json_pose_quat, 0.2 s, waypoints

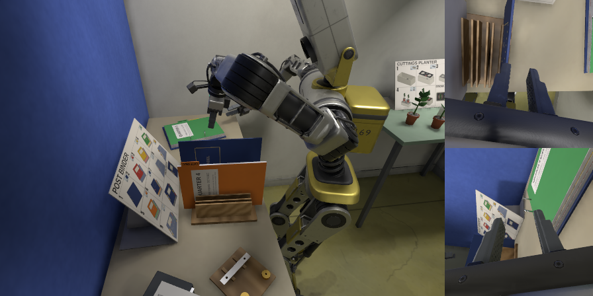R 434 -436 900, 77 63 -8, 22 -38 -90, 40. L 410 52 1111, 23 -9 -97, 16 -98 13, 23. Base. Camera 220 776 1540, 17 -79 -59, -98 -19 -2
{"right": {"position": [0.434, -0.436, 0.900], "rotation": [0.533, -0.717, 0.158, -0.422], "gripper": 0.040}, "left": {"position": [0.410, 0.052, 1.111], "rotation": [0.056, 0.989, 0.085, 0.110], "gripper": 0.023}, "base": [0.000, 0.000, 0.000]}

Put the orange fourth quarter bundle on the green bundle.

{"right": {"position": [0.405, -0.415, 0.921], "rotation": [0.509, -0.719, 0.048, -0.471]}, "left": {"position": [0.386, 0.103, 1.101], "rotation": [0.031, 0.992, 0.102, 0.062]}}
